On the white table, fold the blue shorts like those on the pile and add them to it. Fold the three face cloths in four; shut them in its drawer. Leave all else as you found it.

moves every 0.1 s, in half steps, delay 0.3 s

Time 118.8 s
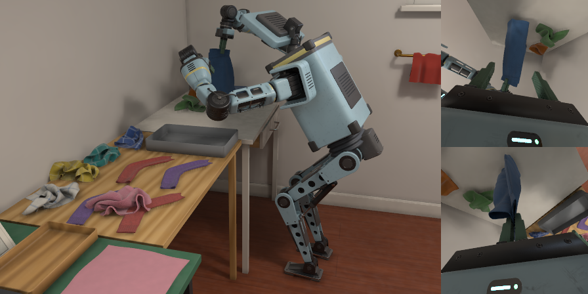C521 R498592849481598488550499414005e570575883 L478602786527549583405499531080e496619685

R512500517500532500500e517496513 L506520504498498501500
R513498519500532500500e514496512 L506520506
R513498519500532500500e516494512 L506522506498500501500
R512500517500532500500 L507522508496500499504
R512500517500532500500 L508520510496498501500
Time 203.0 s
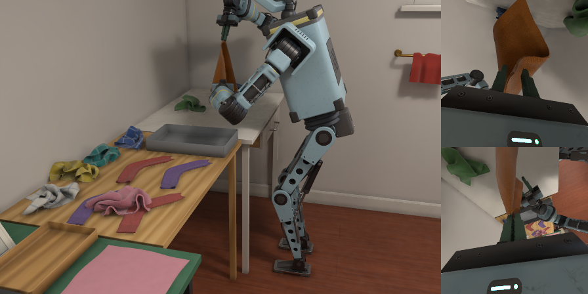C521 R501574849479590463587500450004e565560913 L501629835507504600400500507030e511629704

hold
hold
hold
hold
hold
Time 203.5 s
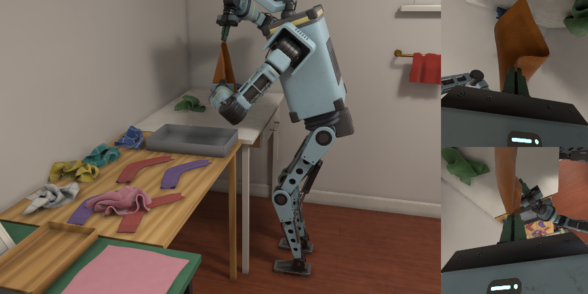C521 R501574849479590463587500450004e565560913 L501629835507503600400500507003e511629704

hold
hold
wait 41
R504502505500498500500 L500500494494500502500
R509504508498496501500 L499496485488502502500e471466482
R511506509496496501500 L500494481486504502500
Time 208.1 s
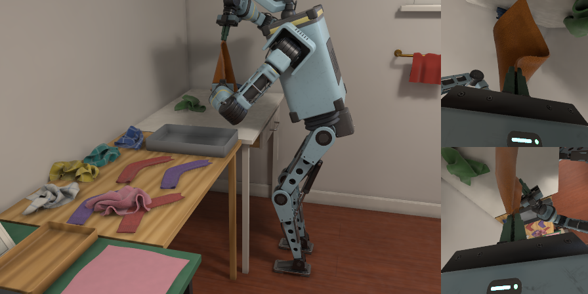C521 R501574849479590463587500450004e565560913 L501629835507504600400500507003e511629704

R512508511494498502500 L502496480486502502500
R514506510494496502500 L501492479484502503500
R514508510496496501500 L501490479484502503500
R513510508497496503500 L501490479482504504500
R514510510494496502500 L501490477480504502500
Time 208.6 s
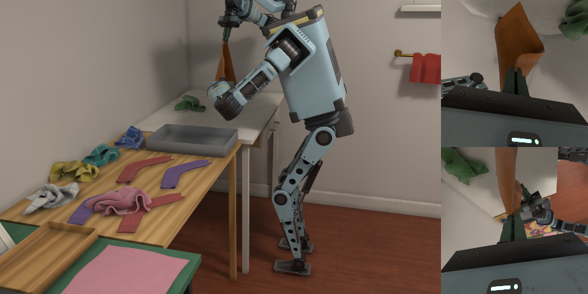C521 R504576852478589459588500452004e570562916 L501627830508516598400498509003e505622699

R514512510494496502500 L503488476480504502500
R514512510494496502500 L505488477480504504500
R516514510494494502500e531506511 L503488478480504504500
R516516510494494502500 L503484476480504504500
R515516508492496502500 L503482476478504503500
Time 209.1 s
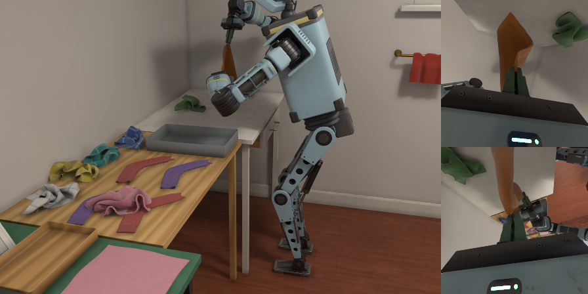C521 R508579854478586455589499455004e576566918 L502624824511534593401497512003e502616695

R515516508492496502500 L503482478478504503500
R515518508495494504500 L504482480478504503500
R517520507495494504500 L504482480478504505500
R516520505494496502500 L504480480478504505500e477454507
R515520506494496502500 L504480480478504503500
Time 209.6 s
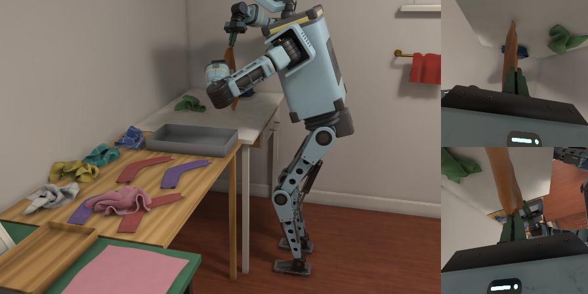C521 R512584857478583449591499459004e585568921 L503620817512553584401497516003e497606695

R515520506494494502500 L504480480478506503500
R514520504492494502500 L506482481478506503500
R514520504492496502500 L505480484478504505500
R513522502494496502500 L505480484478504505500
R513520500494494502500 L506478485478504503500
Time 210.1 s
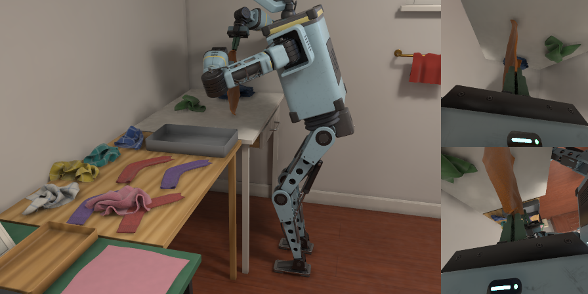C521 R516589858478579443593499463004e593571922 L504614812513569571402497521003e491595698

R512520498495496504500 L505480488480504502500
R512520498495496504500 L505480490480504504500
R511520496494496502500 L506482492480504504500
R510518497494496502500 L506482492482504504500
R510518497496496501500 L506482492484504503500
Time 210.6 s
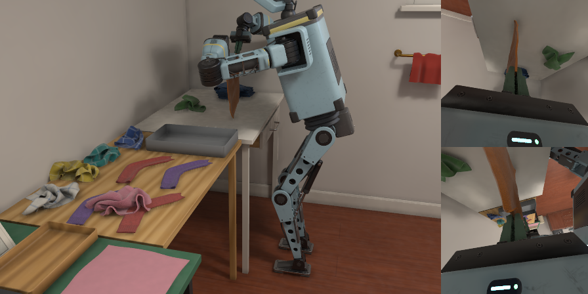C521 R520595858478575438594500467004e600573923 L506609808512582555403498525003e487585704

R510518497496496501500 L504482492484502503500
R510516497496496501500 L504482492484502503500
R508516498496496501500 L504484494486502502500
R506514498496496501500 L505488496488502502500
R504508499498498501500 L503492497
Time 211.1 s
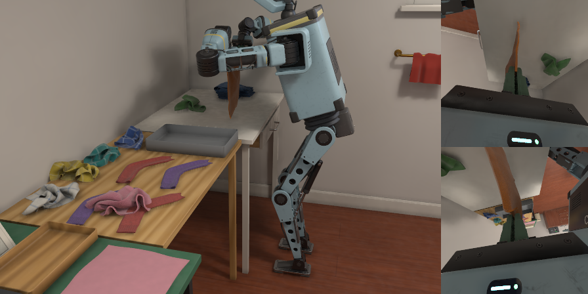C521 R522600857479572434595500470004e604574923 L507604806511590541404499528003e485576710

R502502499 L501498497497502499500
hold
hold
hold
hold
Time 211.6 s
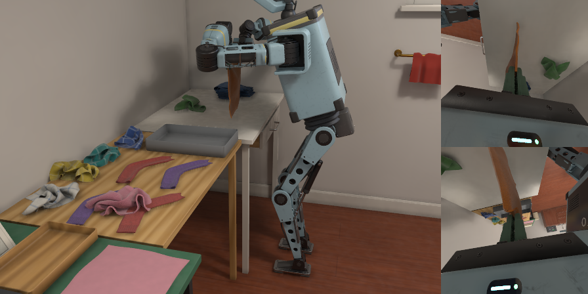C521 R523602857480571433596500471004e605574923 L508602805511593536404500529003e485574713

hold
hold
hold
hold
hold
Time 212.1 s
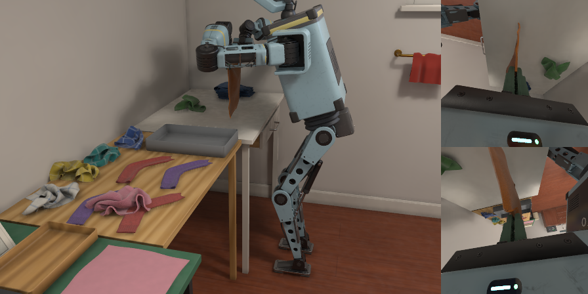C521 R523602857480571433596500471004e605574923 L508602805511593536404500529003e485574713

hold
hold
hold
hold
hold
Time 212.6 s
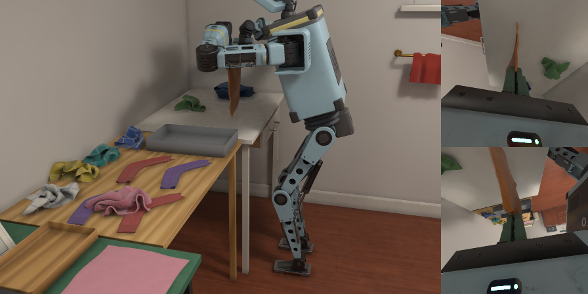C521 R523602857480571433596500471004e605574923 L508602805511593536404500529003e485574713

hold
hold
hold
hold
hold
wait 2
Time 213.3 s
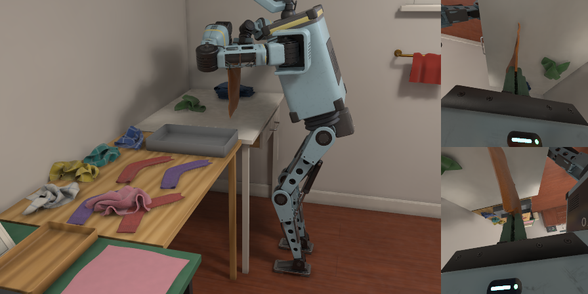C521 R523602857480571433596500471004e605574923 L508602805511593536404500529003e485574713

hold
R514506498 L511506496
R526512496 L524512490
R530514496 L527514487
R528516497 L525514488
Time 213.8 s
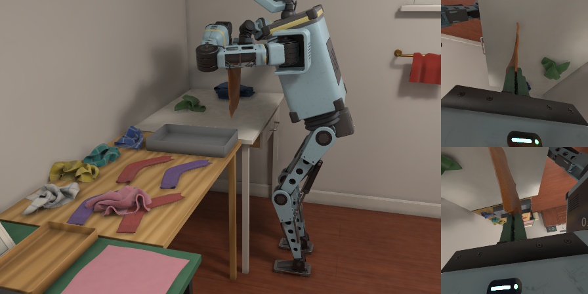C521 R524603856480571433596500471004e606574923 L509603805511593536404500529003e485574713

R522516497498500501500 L522516489
R518516498 L516516491
R510516499 L508516493
R503516501 L501516497
R490516503 L490516501
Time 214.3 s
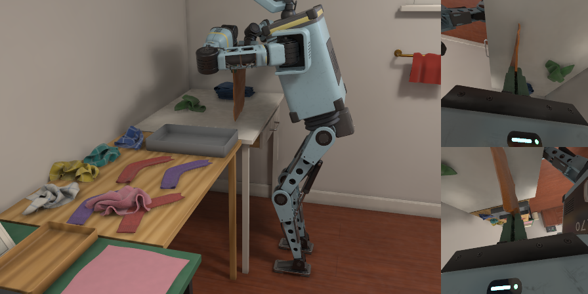C521 R531607855479570432596500471004e614572922 L515607802511593536404500529003e485577711

R479516507 L478514505e500502494
R470514510 L469514508501500502500
R462514512 L462514512
R458514512 L458516514
R458516512 L458516514
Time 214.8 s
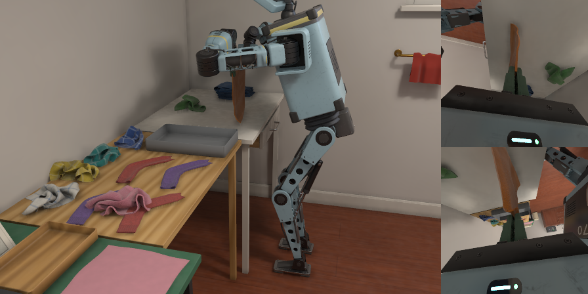C521 R528611857480570432596500471004e611574923 L511611802511593536404500529003e485578710

R460518513 L460518513
R464520512e470508499 L465520509
R468522511 L467522509
R469522508 L469522508
R469526508 L471526509
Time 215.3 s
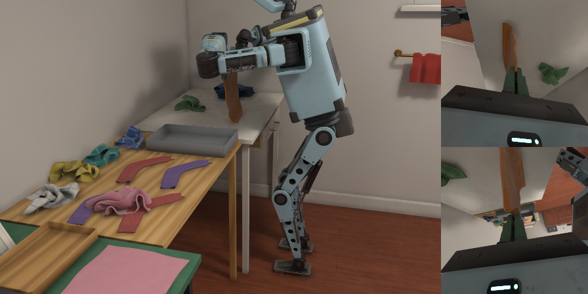C521 R517616860480570432596500471004e601578923 L500616806511593536404500529003e486581711

R470526510 L471526509
R473526509 L471526509
R473526509 L473528507
R473528509 L475528506
R475528508 L475526508
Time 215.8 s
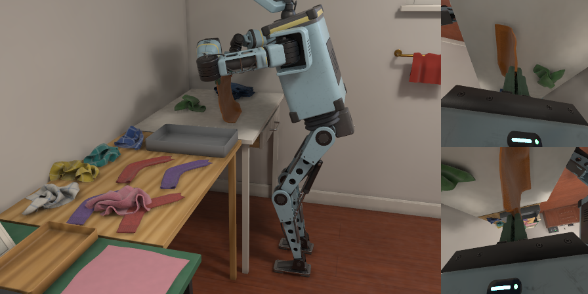C521 R508623862480570432596500471004e594582922 L492623808510593536404500529003e486585712

R477526507 L475526508
R477526507 L477526507
R477526506 L478526505
R478526505 L478526505
R481524506 L481524506
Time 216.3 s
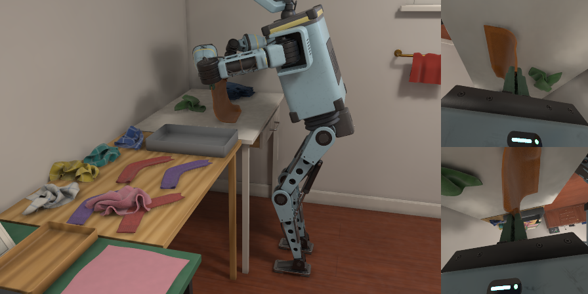C521 R502630865480570432596500471004e587586920 L485630810510593536404500529003e487588714

R483524506 L483522506e500502506
R483522506 L485522505
R485522505 L484522503
R487520504e486502496 L484520503
R489518504 L487518504
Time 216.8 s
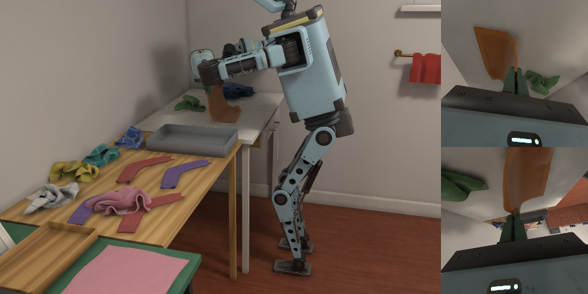C521 R496637866480570432596500471004e583590918 L480637812510593536404499529003e487590716

R492508502 L494510502
hold
hold
L500500500
hold
